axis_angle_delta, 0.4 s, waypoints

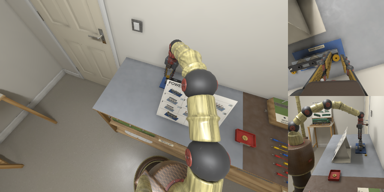R 618 523 114, -1 0 -100, -9 100 0, 33. Base. Camera 28 244 885, 36 33 -87, 68 -73 0

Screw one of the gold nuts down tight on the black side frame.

position: 0.0 0.1 0.0; rotation: -0.06 0.04 -1.00 4.1; gripper: 1.6
